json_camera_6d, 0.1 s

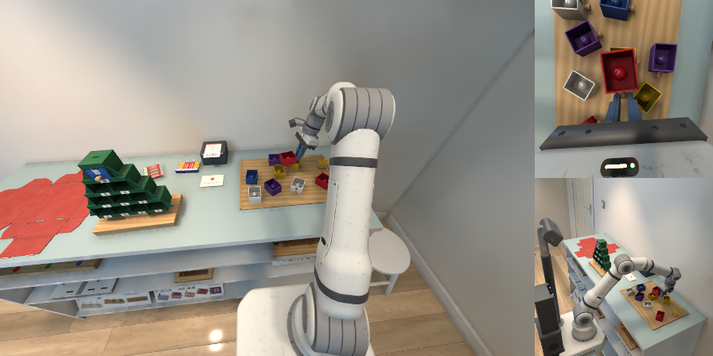R 136 -96 800, -28 74 61, -25 -67 70, 11. Base. Camera 584, 0 -72 -69
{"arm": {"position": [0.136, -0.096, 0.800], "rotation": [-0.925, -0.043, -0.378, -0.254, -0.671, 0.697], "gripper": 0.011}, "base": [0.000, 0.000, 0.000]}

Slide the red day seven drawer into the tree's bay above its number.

{"arm": {"position": [0.080, -0.065, 0.763], "rotation": [-0.953, -0.170, -0.252, -0.069, -0.687, 0.723], "gripper": 0.000}, "base": [0.000, 0.000, 0.000]}
